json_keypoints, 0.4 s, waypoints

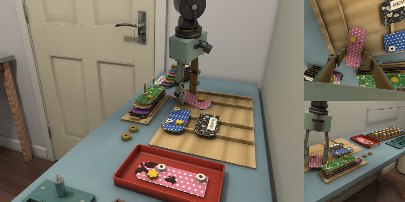R 639 636 956, 0 21 -98, -38 -90 -20, 75. Camera 808 -215 1302, -32 86 -41, 94 35 1
{"arm": {"points": [639.2, 610.5, 1073.6, 657.1, 678.9, 965.6, 621.0, 593.0, 947.0]}}

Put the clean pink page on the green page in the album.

{"arm": {"points": [639.6, 609.1, 1072.4, 655.4, 673.1, 963.8, 623.8, 598.1, 946.9]}}
